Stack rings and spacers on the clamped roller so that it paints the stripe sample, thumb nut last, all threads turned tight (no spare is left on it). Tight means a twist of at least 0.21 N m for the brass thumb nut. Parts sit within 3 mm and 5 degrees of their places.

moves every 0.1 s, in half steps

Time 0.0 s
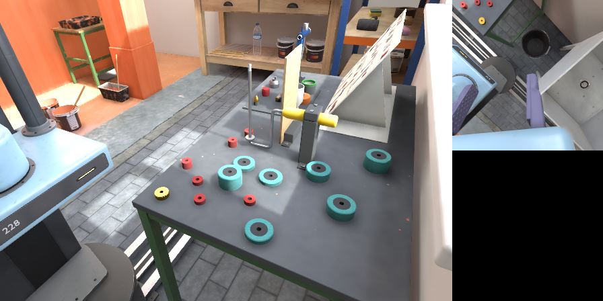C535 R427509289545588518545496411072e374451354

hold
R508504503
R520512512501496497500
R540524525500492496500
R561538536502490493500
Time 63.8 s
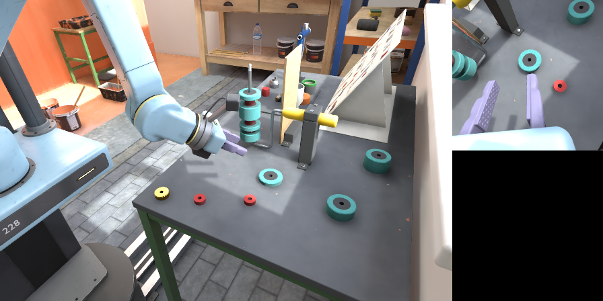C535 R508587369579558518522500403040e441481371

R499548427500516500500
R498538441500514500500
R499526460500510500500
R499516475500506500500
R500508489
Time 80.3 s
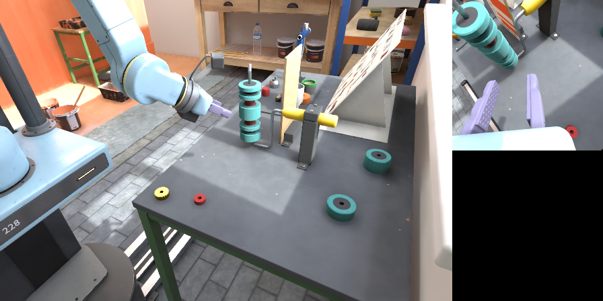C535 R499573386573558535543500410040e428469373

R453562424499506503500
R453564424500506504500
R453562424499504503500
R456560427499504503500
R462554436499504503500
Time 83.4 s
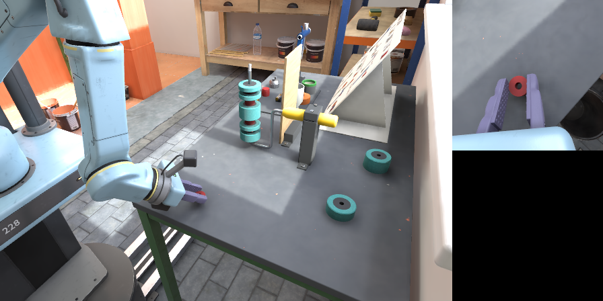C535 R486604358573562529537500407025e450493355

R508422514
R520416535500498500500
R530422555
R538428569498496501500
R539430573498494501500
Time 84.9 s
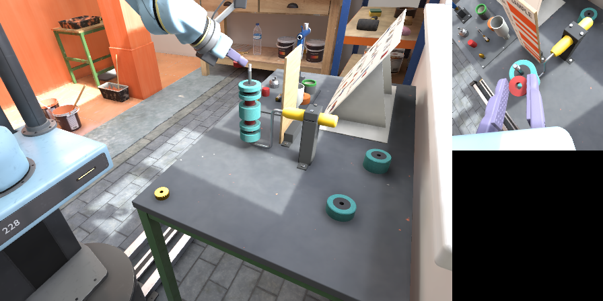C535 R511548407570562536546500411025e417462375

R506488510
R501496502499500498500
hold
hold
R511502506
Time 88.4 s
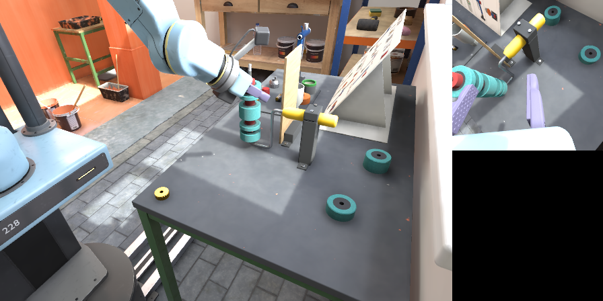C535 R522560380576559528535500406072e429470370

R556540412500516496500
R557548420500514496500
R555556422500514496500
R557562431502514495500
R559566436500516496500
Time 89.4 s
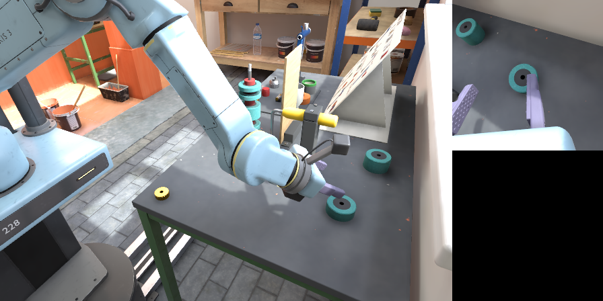C535 R552593344585553508509500400072e459506360

R520524486499504498500
R509510494
hold
hold
hold
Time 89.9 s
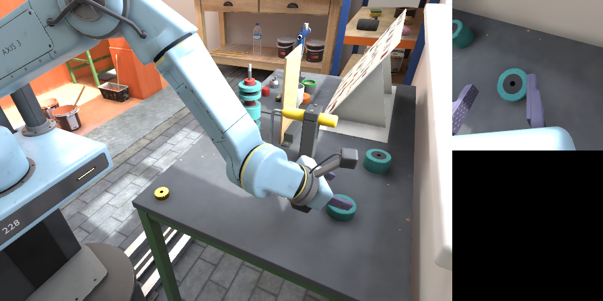C535 R555596342585552506508500400072e461510359

R505508502
R509518501
R513532501
R516540502
R512536502
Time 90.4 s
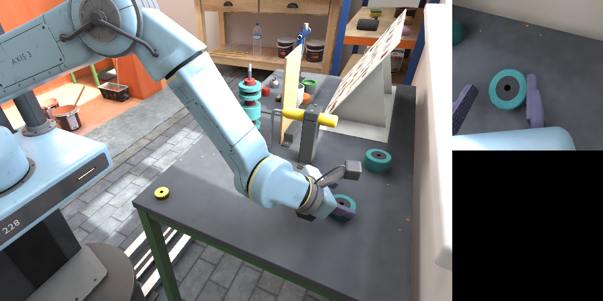C535 R558603342585552507508500400072e463516359

R504524500
R502512499
R500508500
R500502500
hold
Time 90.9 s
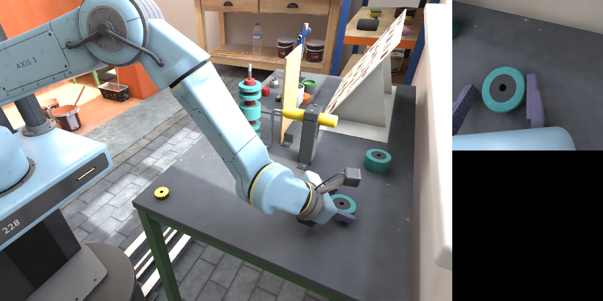C535 R558606342585552506508500400072e464520359

R500500500500500500460
R500500500500500500460
R500500500500500500460
R500500500500500500460
R500500500500500500490
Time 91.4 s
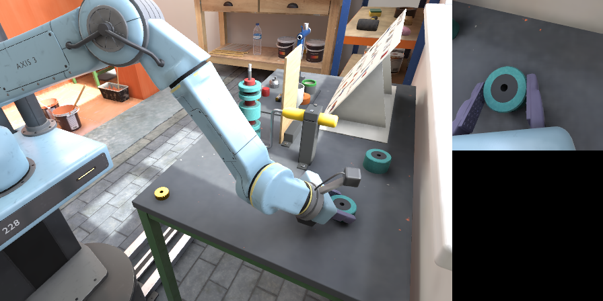C535 R558606342585552507508500400055e464520359

R500500500500500500490
R500498500500500500490
R500486500
R500468500
R497444503
R491428510501498502500
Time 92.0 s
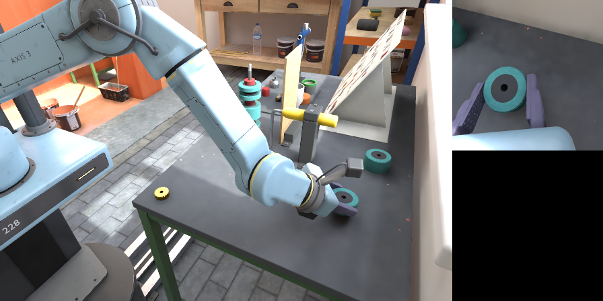C535 R558599342585552506508500400055e462514359

R476426531501494502500
R461432550500490500500
R450440565500488500500
R445444567500488500500e458430525
R443446569500486500500
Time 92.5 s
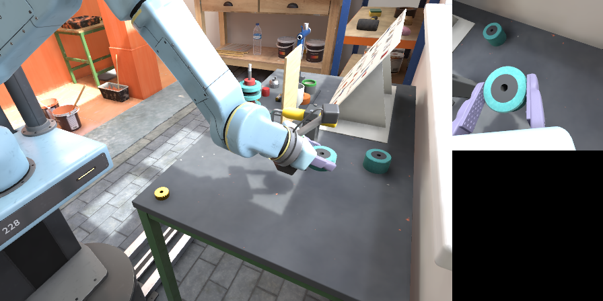C535 R547581356584552514516500401055e452494364

R444448571500486500500
R444448571500486500500
R444448569500486500500
R443446569501486502500
R444448571501488502500
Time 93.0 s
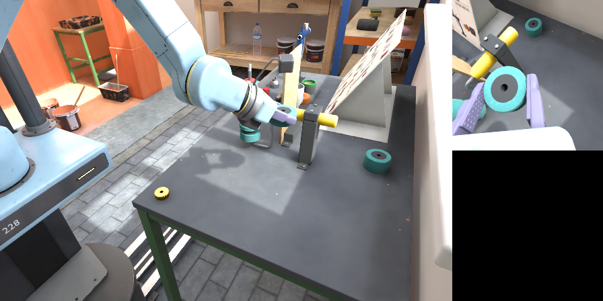C535 R531566375581552525529500404055e438478371

R444448571500488500500
R442448572500486500500
R444446569500486500500
R445448567500486500500
R451454560500488500500
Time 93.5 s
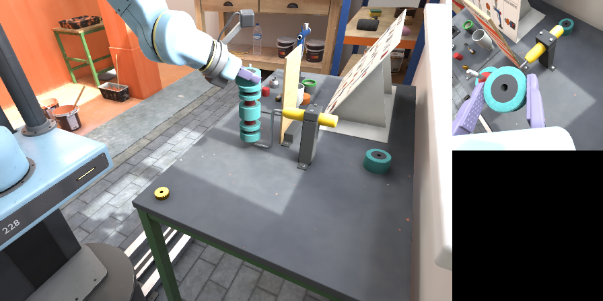C535 R515552394578552535541500409055e421465376

R460462550500490500500
R472474537
R483484522500496500500
hold
R499498503
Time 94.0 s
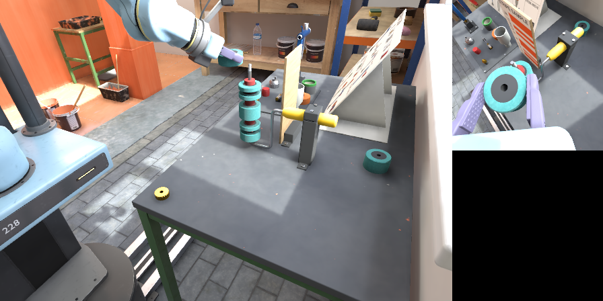C535 R508545403576552539546500411055e413460377

hold
hold
R513500506
R529502512
R543504522
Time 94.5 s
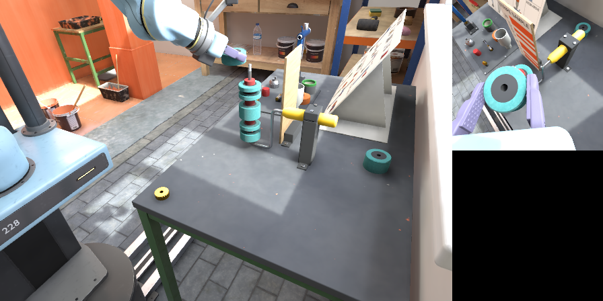C535 R511546404576552539546500411055e415462378

R551504525
R540508519
R521512509
R505514502
R500516500
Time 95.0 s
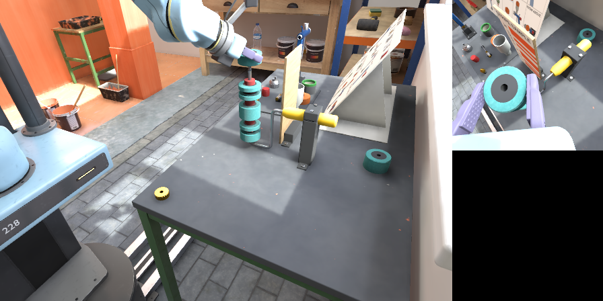C535 R519548408576552539546500411055e422466380

R500518500
R500520500
R500530500
R500536500
R500532500
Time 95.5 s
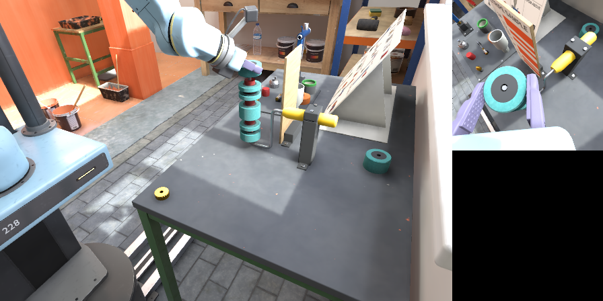C535 R519555408576552539546500411055e426469383

R498522501
hold
R500504500
hold
hold
R500500500498500501517
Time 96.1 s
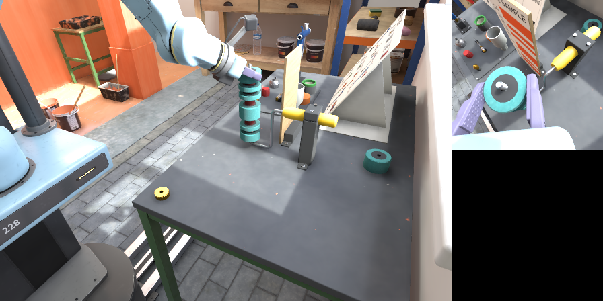C535 R519558408576552539546500411055e428470384

hold
R500500500500500500500
hold
hold
hold
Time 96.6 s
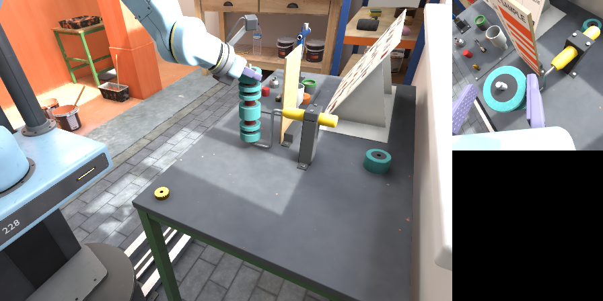C535 R519558408576552539546500411072e427470384

R496498495
R487492488
R469486476499498503474
R443482464498496505500
R433494460495488509500
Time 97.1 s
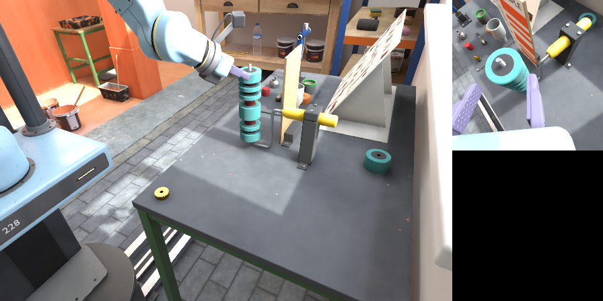C535 R512556403574554540547500412065e422466380

R442518467491478516500
R453538469487474522500
R454542471484472524500e507502446
R455542473483470522500e509506451
R457544472482470520500e512508471
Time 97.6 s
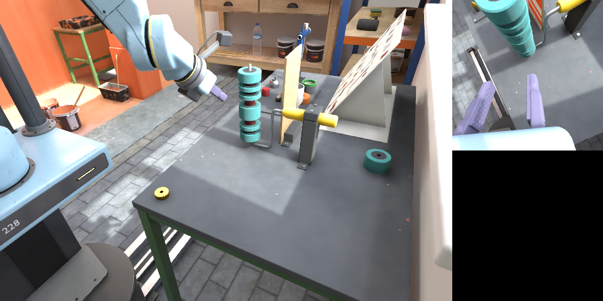C535 R498564394552571547567499426046e421464367

R454548471478468521500e514508499
R450552466476466522500e517510515
R447556463473464524500
R443556460468462521500
R443556458467462519500
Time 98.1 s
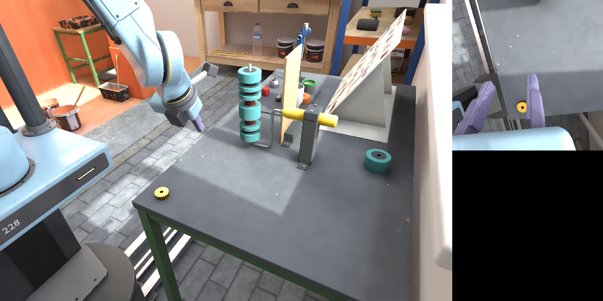C535 R482580384519591537589499455046e425467369

R442558456466462518500
R446556457465460514500
R446554457464460512500
R452550459465464509500
R458544465470470505500
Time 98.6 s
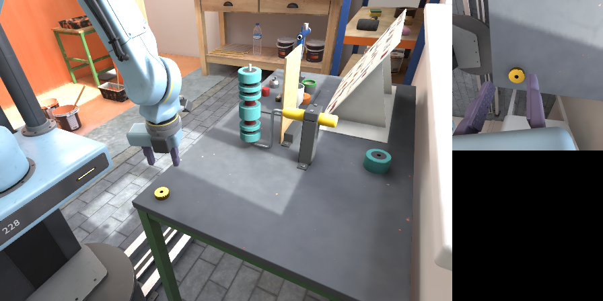C535 R468594372501600509599500489046e430471377

R471532475477478502500
R483518483486486501500
R491508493
R497504497498498501500
R500502500
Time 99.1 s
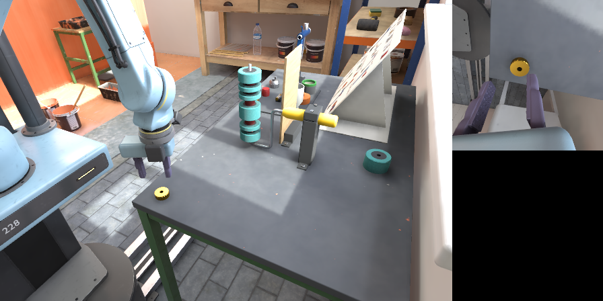C535 R465598369500600501600500498046e432473381

hold
hold
R499508498
R500520496
R501536491
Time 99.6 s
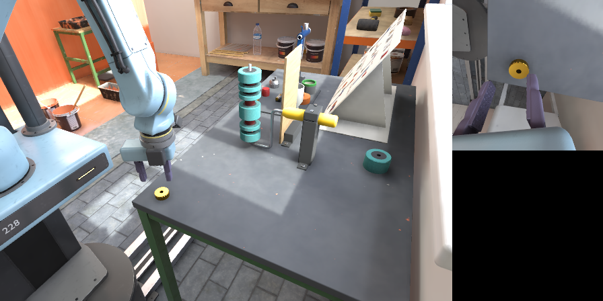C535 R465601368500600500600500498046e434475380

R502546488
R500542489
R500532496
R500518500
R500510500
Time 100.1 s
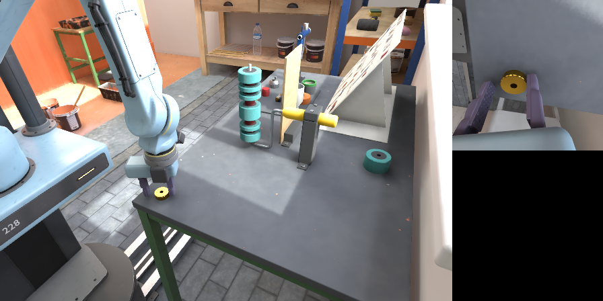C535 R465610367500600500600500498046e442481376

hold
hold
R500500500500500500460
R500500500500500500460
R500500500500500500460
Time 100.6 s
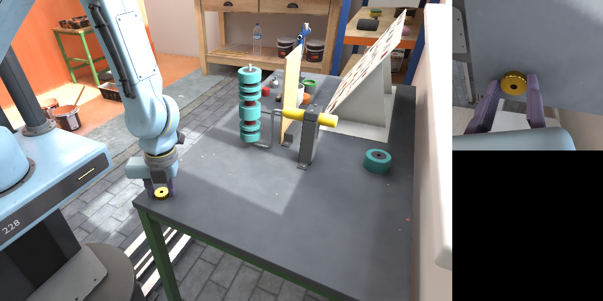C535 R465610367500600500600500498031e442482375

R500500500500500500464
hold
hold
hold
R500488500
R500472500
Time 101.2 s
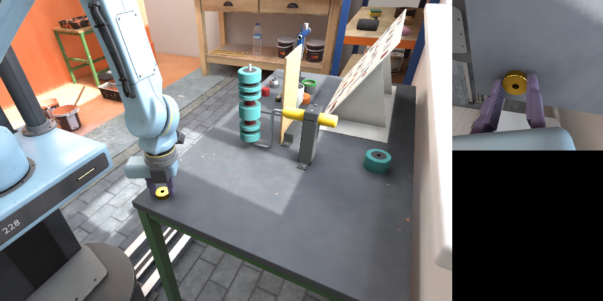C535 R465609367500600500600500498030e441481376

R500446500
R503426503500498500500
R517418515502486499500
R533424530504474500500
R542430537504466500500
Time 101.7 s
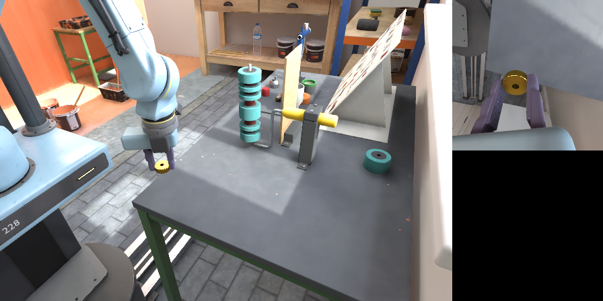C535 R468590370500600502600500508030e428470381

R544432541506464500500
R545434543506462500500
R547436542504462500500
R548438546504462500500
R548440546504462500500
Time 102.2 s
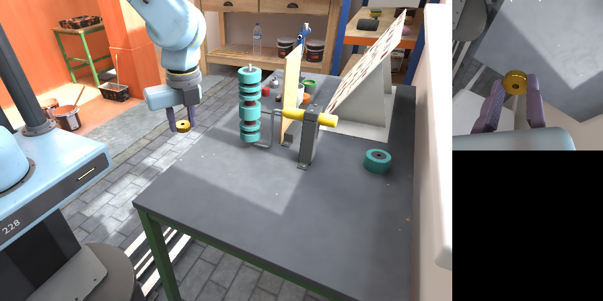C535 R481572382498600506590499543030e422466382

R550446545502462499500
R551448547502462499500
R551452549502462499500
R555454547499462498500
R557462551499462496500
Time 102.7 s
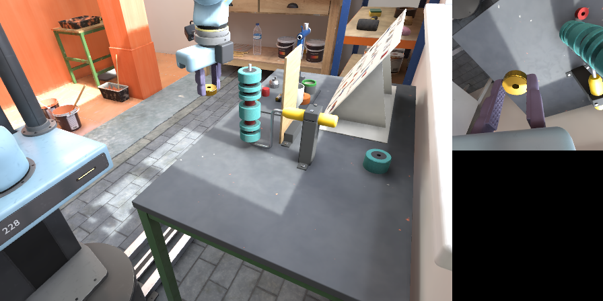C535 R495557395496600506568498573030e425469384

R560466554499462496500
R563472557497462497500
R566478558496464495500
R565482556496468495500
R559486552496470495500
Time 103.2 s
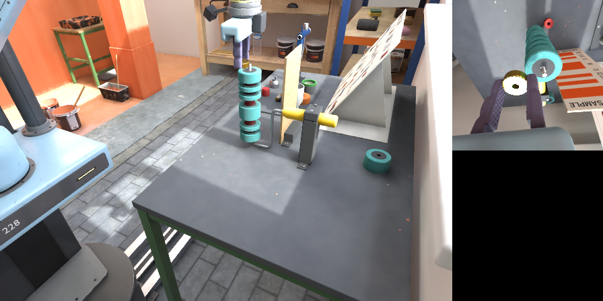C535 R512549410498600501539499592030e436479391

R543492539499478496500
R527496526499488496500
R513498512499494498500
hold
hold
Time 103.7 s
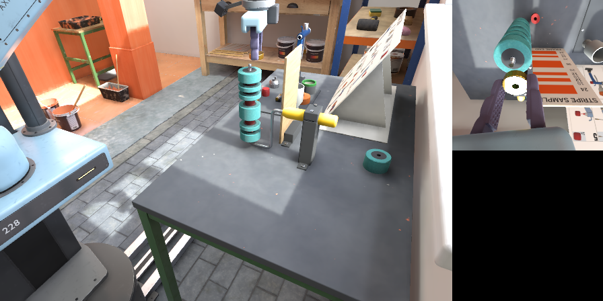C535 R519548417500600500528500596030e442486394

hold
R489502500
R480508499
R481512501
R489514500
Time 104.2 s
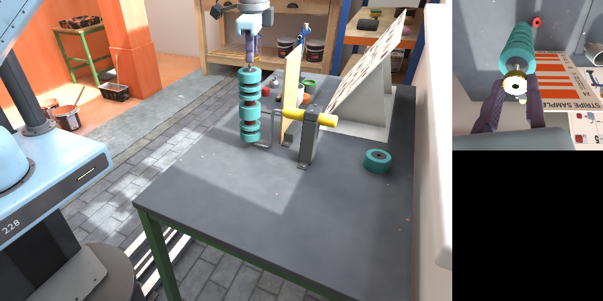C535 R516550417500600500528500596030e439483394

R496516500
R498516501
R500516500
R502514499
R501506497
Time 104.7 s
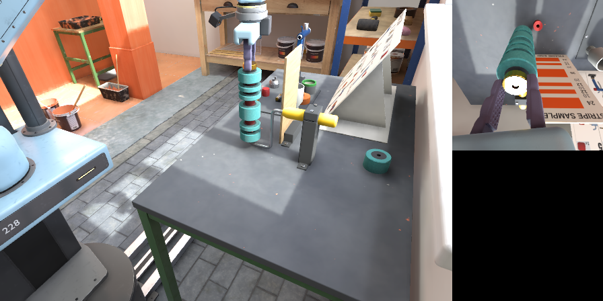C535 R515554417500600500528500596030e440484394

hold
hold
R504502499499520498500
R505500496499546498500
R508500493500578500500
R509500490498602501500
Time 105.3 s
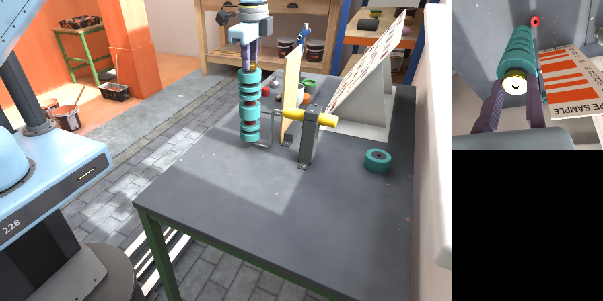C535 R516554417500600500550500586030e439484396

R508500486498612501500
R505500485500614500500
R502500482498614501500
R497500482498616501500
R493500483498614501500
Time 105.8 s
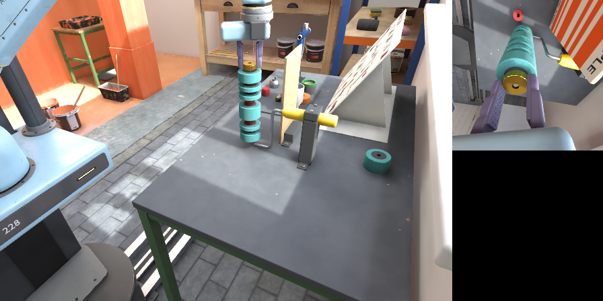C535 R517554413500600500600500498030e438486402

R491500482498614501500
R488500485498612501500
R484500487498614501500
R481500490498616501500
R482500492498610501500
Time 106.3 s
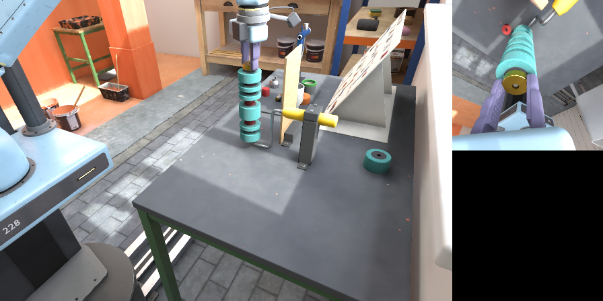C535 R515554410500600501544500410030e435487410

R483500496498586501500
R487500499498560501512
R490500497498530501500
R496500500
hold
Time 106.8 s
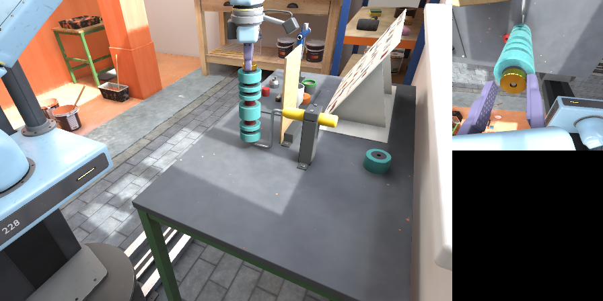C535 R513554410500600500486500401042e433488415

hold
R500498496
R502498493500496500500
R504498494500480500500
R508500499500456500500
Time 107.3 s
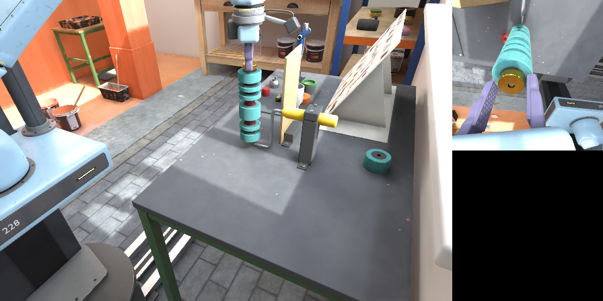C535 R513554409500600500490500401042e433488414

R512500502501426502500
R514500503501402502500
R516500507502392499500
R515500511502392499500
R512500515501390502500
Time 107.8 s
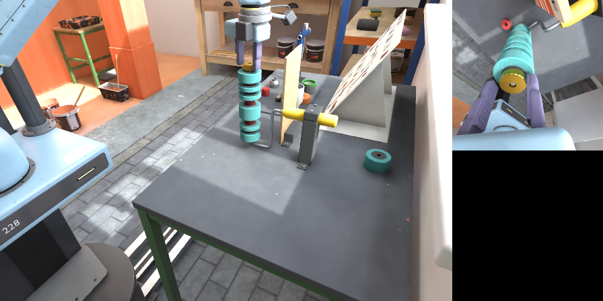C535 R517554410500600500574500432042e437487406

R510500515501390502500
R507500517500390500500
R501500519500390500500
R497500520500390500500
R494500517500390500500e501494487
